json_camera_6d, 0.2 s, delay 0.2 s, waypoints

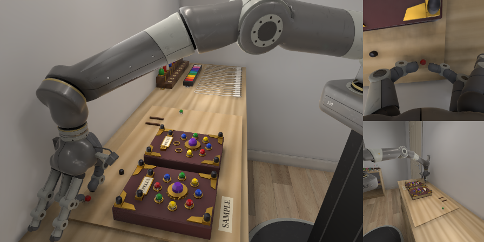R -238 185 635, -3 88 47, -38 43 -82, 21, tips 0 -24 158, 30 125 157, 0 21 160, -30 125 157. Base. Camera 502, 3 -88 -47
{"arm": {"position": [-0.238, 0.185, 0.635], "rotation": [0.924, 0.204, -0.323, -0.381, 0.430, -0.819], "gripper": 0.021, "thumb": [0.000, -0.024, 0.158], "index": [0.030, 0.125, 0.157], "middle": [0.000, 0.021, 0.160], "ring": [-0.030, 0.125, 0.157]}, "base": [0.000, 0.000, 0.000]}

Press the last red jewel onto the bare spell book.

{"arm": {"position": [-0.238, 0.198, 0.642], "rotation": [0.924, 0.201, -0.326, -0.382, 0.432, -0.817], "gripper": 0.021, "thumb": [0.000, -0.023, 0.158], "index": [0.030, 0.124, 0.158], "middle": [0.000, 0.021, 0.160], "ring": [-0.030, 0.123, 0.159]}, "base": [0.000, 0.000, 0.000]}
